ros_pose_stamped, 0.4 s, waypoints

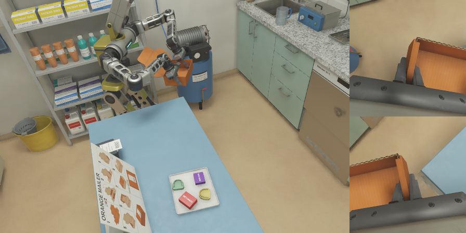R 481 -109 83, 47 0 -88, 0 -100 0, 9. L 480 112 84, 47 0 -88, 0 -100 0, 9. Base. Camera 966 -1594 1165, -26 70 -66, 96 25 -11
right_pose: {position: {x: 0.4814, y: -0.1086, z: 0.0830}, orientation: {x: 0.971, y: 0.000, z: 0.240, w: 0.001}}
right_gripper: {position: 0.0093}
left_pose: {position: {x: 0.4804, y: 0.1117, z: 0.0837}, orientation: {x: 0.971, y: 0.002, z: 0.241, w: 0.002}}
left_gripper: {position: 0.0090}
base: {forward: 0.0000, left: 0.0000, turn_left: 0.000}

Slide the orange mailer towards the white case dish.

right_pose: {position: {x: 0.4810, y: -0.1095, z: 0.0832}, orientation: {x: 0.971, y: 0.000, z: 0.240, w: -0.001}}
right_gripper: {position: 0.0074}
left_pose: {position: {x: 0.4802, y: 0.1109, z: 0.0840}, orientation: {x: 0.971, y: 0.003, z: 0.241, w: 0.000}}
left_gripper: {position: 0.0063}
base: {forward: -0.0191, left: -0.0015, turn_left: 0.146}
